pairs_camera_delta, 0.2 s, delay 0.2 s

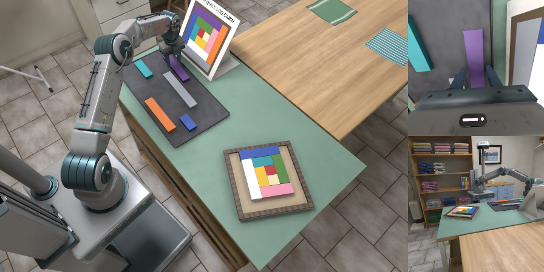R -145 -359 1294, -1 51 86, 83 -48 29, 48. Base. Camera 973, 1 -51 -86

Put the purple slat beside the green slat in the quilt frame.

position x=+0 y=+5 z=+10 rotation rx=+0.1 ry=+0.0 rz=+0.0 | base forward=+0 left=+0 turn_left=+0.0
